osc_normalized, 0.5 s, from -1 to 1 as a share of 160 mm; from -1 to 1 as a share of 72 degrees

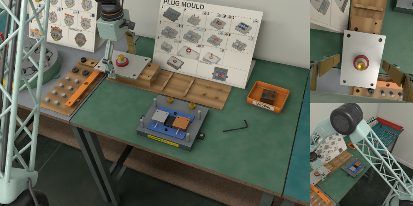R 809 205 831, 0 0 -100, -100 -1 0, 166. Base. Camera -55 -458 1672, 60 36 -72, 44 -90 -9

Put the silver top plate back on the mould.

[0.001, 0.001, -0.003, 0.000, 0.000, 0.000, -0.47, 0.000, 0.000, 0.000]
